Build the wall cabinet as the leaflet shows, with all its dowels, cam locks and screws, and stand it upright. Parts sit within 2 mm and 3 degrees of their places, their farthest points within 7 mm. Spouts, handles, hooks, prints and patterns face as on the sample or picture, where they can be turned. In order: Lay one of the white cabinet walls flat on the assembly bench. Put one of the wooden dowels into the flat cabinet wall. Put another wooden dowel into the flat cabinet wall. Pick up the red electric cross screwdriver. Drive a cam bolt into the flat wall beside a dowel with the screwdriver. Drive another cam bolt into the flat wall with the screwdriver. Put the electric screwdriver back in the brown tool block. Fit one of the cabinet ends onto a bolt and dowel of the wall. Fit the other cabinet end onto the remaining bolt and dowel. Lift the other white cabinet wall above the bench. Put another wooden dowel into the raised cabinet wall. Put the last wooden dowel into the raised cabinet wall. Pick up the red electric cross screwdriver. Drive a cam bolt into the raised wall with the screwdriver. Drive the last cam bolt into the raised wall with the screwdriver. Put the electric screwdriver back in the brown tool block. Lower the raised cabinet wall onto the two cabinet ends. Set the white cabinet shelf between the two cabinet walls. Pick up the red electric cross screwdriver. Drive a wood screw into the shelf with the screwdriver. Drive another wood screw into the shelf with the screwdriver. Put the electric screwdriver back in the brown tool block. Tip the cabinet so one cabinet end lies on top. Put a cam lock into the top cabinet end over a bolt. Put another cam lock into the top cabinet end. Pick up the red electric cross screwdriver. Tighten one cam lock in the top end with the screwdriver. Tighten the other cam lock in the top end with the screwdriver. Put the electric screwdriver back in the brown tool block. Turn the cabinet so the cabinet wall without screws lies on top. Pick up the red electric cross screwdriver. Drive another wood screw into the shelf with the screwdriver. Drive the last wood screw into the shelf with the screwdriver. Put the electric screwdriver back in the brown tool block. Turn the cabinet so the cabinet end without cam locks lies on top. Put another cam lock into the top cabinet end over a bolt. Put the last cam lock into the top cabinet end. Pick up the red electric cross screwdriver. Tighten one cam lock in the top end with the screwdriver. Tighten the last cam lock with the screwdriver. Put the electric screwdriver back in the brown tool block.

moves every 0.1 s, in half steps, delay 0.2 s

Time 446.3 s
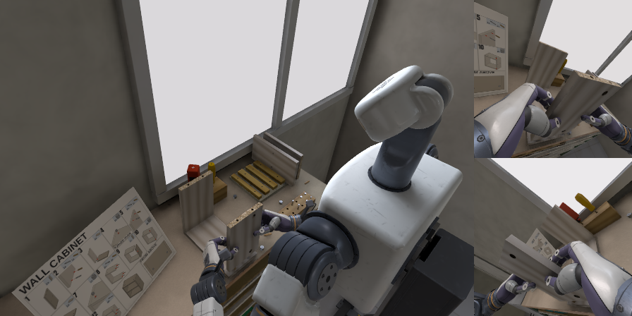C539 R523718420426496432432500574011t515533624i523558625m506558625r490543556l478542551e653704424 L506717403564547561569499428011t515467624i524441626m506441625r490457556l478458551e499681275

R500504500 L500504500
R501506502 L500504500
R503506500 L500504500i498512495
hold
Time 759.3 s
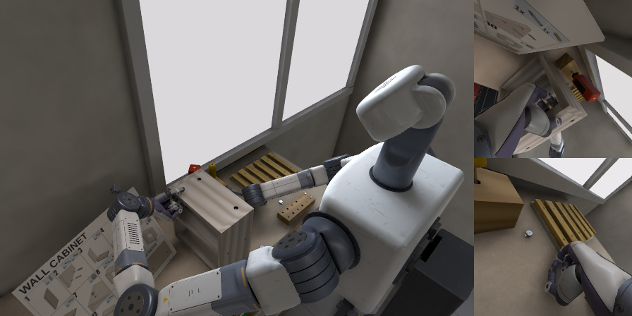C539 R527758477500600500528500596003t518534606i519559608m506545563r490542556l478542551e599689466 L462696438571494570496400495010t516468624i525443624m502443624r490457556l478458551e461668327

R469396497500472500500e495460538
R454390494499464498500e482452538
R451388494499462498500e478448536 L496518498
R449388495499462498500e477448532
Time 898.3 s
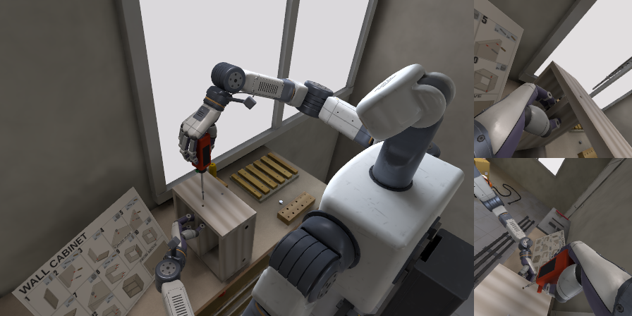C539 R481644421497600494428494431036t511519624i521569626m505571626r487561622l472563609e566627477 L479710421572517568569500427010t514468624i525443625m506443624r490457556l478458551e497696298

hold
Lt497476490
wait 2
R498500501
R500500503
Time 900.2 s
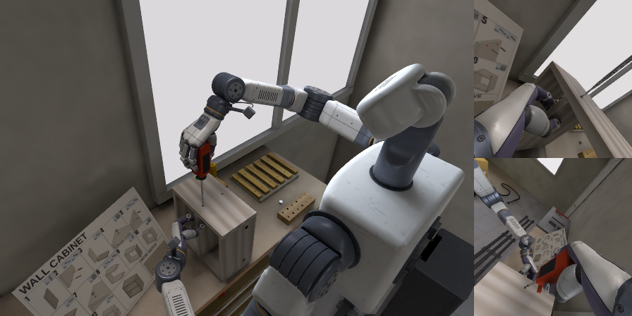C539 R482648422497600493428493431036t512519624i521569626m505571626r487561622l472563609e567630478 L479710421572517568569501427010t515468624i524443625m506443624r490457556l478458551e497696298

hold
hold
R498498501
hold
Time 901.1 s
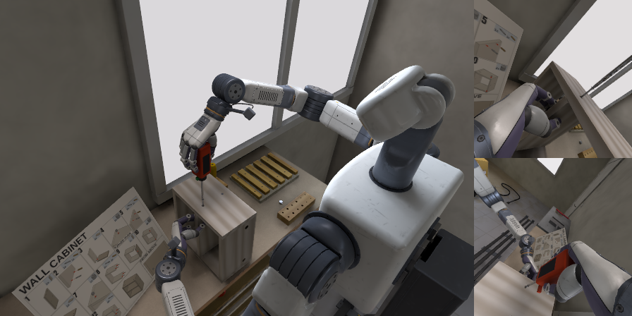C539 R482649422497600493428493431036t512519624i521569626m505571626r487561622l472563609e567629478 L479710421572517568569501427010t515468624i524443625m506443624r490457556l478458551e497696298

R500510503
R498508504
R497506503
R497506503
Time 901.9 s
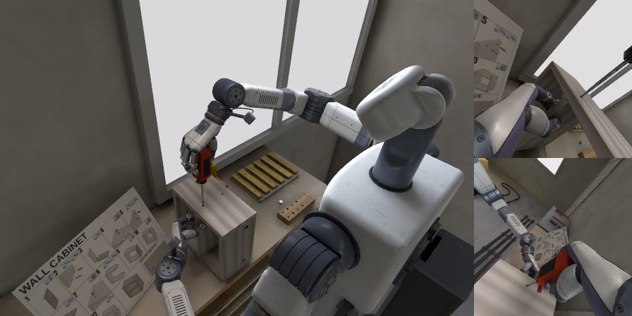C539 R482653422497600493428493431036t512519624i521569626m505571626r487561622l472563609e568632479 L479710421572517568569501427010t515468624i524443625m506443624r490457556l478458551e497696298

R497510503
hold
hold
R497510503
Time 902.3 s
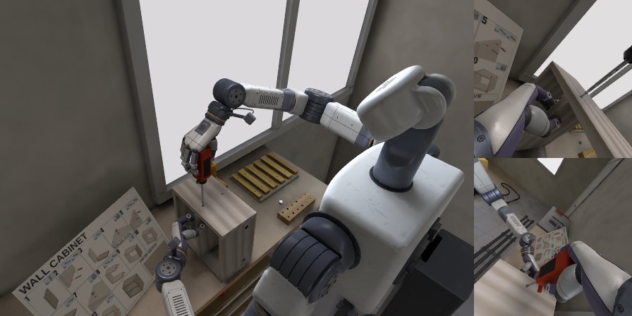C539 R482653422496600493428492431036t511519624i521569626m505571626r487561622l472563609e568632479 L479710421571517568569501427010t515468624i524443625m506442624r490457556l478458551e497696298

hold
hold
R497502503
R497496503
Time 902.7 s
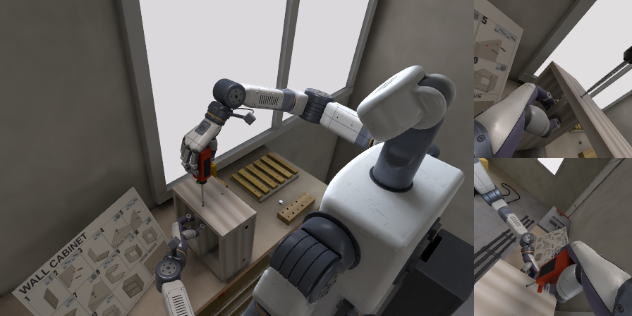C539 R482653422496600493428492431036t511519624i521569626m505571626r487561622l472563609e568632479 L479710421571517568569501427010t515468624i524443625m506442624r490457556l478458551e497696298

R497498503
R497500503
R498504501
R498506501
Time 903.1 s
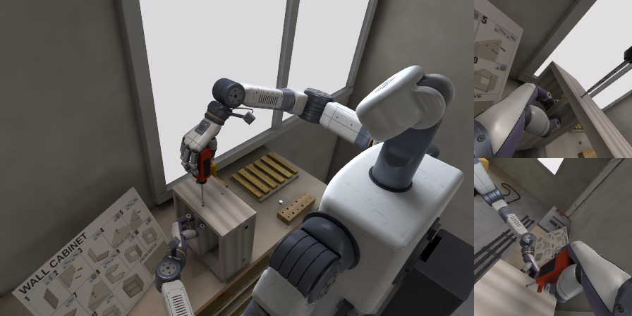C539 R482652422497600493428493431036t511519624i521569626m505571626r487561622l472563609e568632478 L479710421572517568569501427010t515468624i524443625m506443624r490457556l478458551e497696298

R497508503
R497508503
hold
R497510503
hold
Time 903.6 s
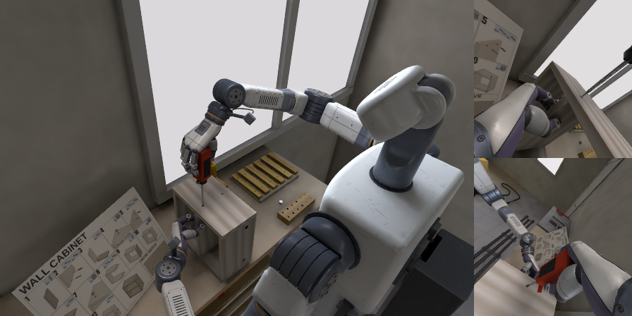C539 R482653422497600493428493431036t511519624i521569626m505571626r487561622l472563609e568632478 L479710421571517568569501427010t515468624i524443625m506442624r490457556l478458551e497696298

hold
R497512503
R497514503
R498516504
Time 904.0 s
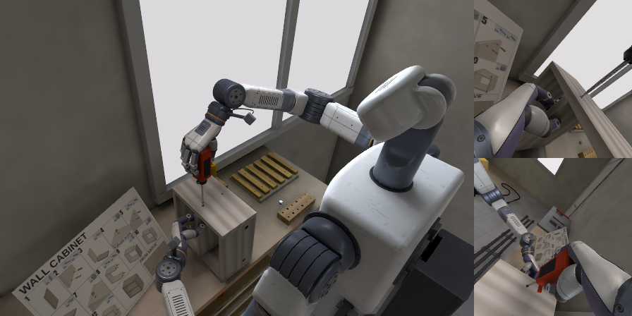C539 R482653422496600493428493431036t511519624i521569626m505571626r487561622l472563609e568632478 L479710421571517568569501427010t515468624i524443625m506442624r490457556l478458551e497696298

R497518505
R497520505
R497520505
hold
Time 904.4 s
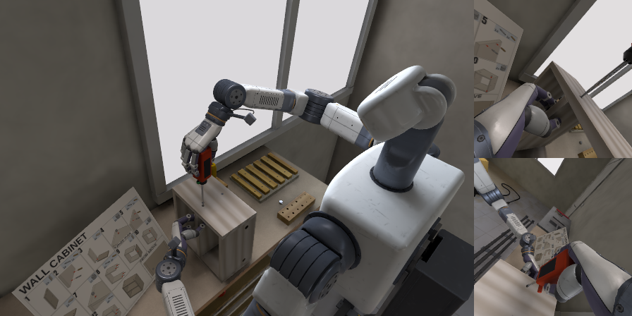C539 R482653422496600493428492431036t511519624i521569626m505571626r487561622l472563609e568633479 L479710421571517568569501427010t515468624i524443625m506442625r490457556l478458551e497696298

R497520505t505534489r501500500
hold
R495520504
hold
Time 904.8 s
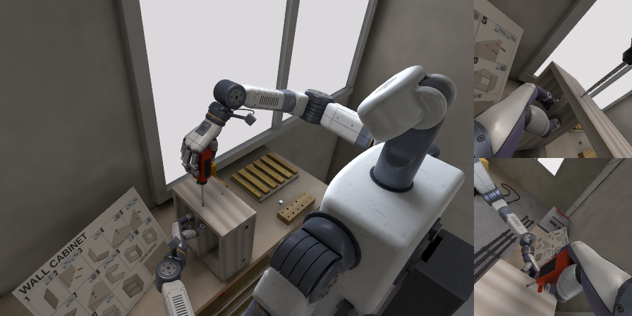C539 R482653422496600493428492431036t511519624i521569626m505571626r488562622l472563609e569633479 L479710421571517568569501427010t515468624i524443625m506442625r490457556l478458551e497696298

R497520503
hold
hold
R497520505
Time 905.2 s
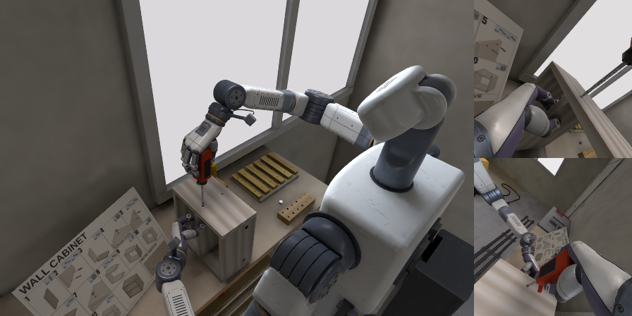C539 R482654422496600493428492431036t511519624i521569626m505571626r488562622l472563609e568633479 L479710421571517568569501427010t515468624i524443625m506442625r490457556l478458551e497696298

hold
hold
hold
R495520504t506534490m499485495
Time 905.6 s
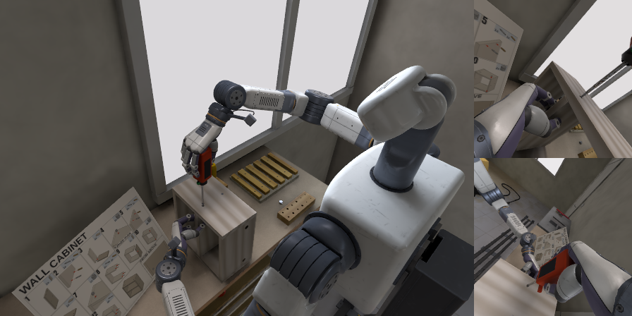C539 R482654422496600493428492431036t511519624i521569626m505571626r488562622l472563609e569633479 L479710421571517568569501427010t515468624i524443625m506442625r490457556l478458551e497696298

hold
hold
hold
hold
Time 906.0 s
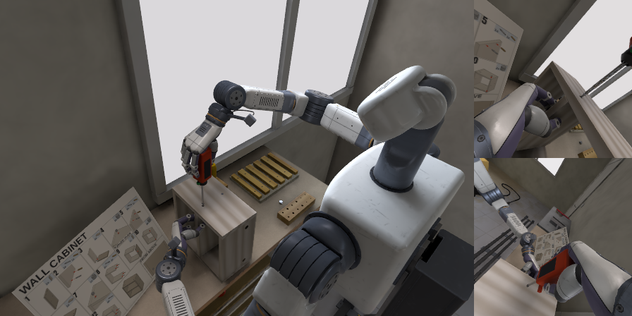C539 R482654422496600493428492431036t511519624i521569626m504571626r488562622l472563609e569633479 L479710421571517568569501427010t515468624i524443625m506442625r490457556l478458551e497696298

hold
R497520503
hold
hold
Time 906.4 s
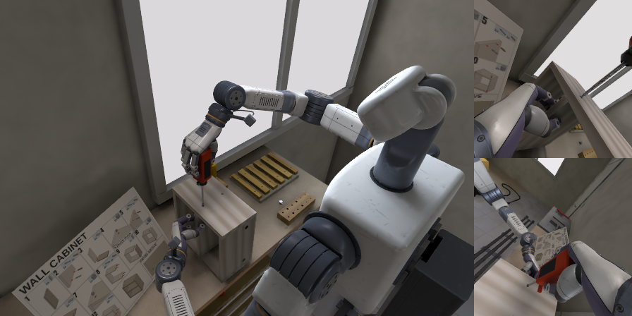C539 R482654422496600492428492431036t511519624i521569626m504571626r488562622l472563609e569633479 L479710421571517568569501427010t515468624i524443625m506442625r490457556l478458551e497696298

hold
hold
R495520504
hold
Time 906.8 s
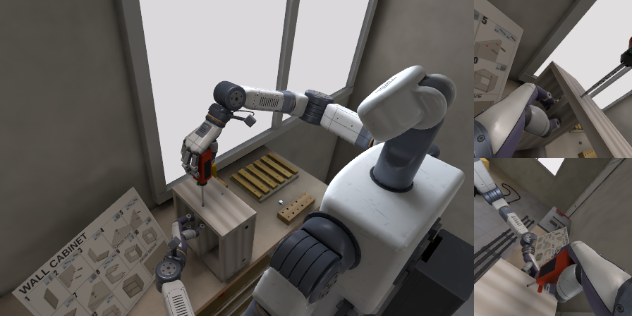C539 R482654422496600493428492431036t511519624i521569626m504571626r488562622l472563609e569634479 L479710421571517568569501427010t515468624i524443625m506442625r490457556l478458551e497696298

hold
hold
R497520505
hold
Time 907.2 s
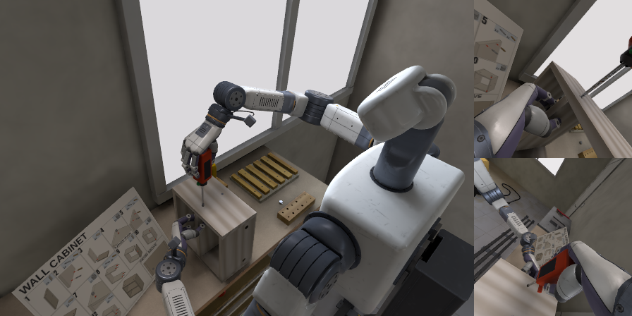C539 R482654422496600493428492431036t511519624i521569626m504571626r488562622l472563609e569634479 L479710421571517568569501427010t515468624i524443625m506442625r490457556l478458551e497696298

hold
R495520504
hold
hold
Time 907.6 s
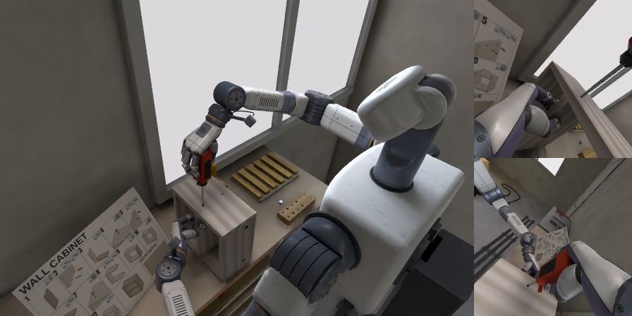C539 R482655422496600492428492431036t511519624i521569626m504571626r488562622l472563609e569634479 L479710421571517568569501427010t515468624i524443625m506442625r490457556l478458551e497696298

R495520504
hold
hold
R495520504
